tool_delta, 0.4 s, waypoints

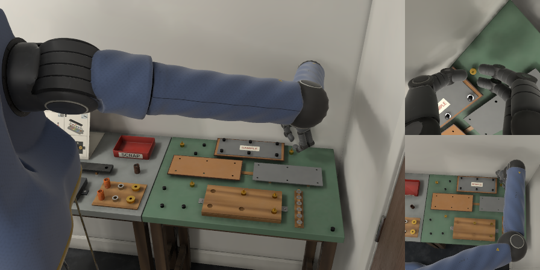R 340 1036 1404, 3 98 20, 51 16 -85, 20, tips 0 -22 159, 15 20 160, -15 21 160. Base. Camera 1909, -2 57 82, 100 3 0

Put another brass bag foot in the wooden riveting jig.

R496503539500501500499t500500500i500500500m500500500 B500500500
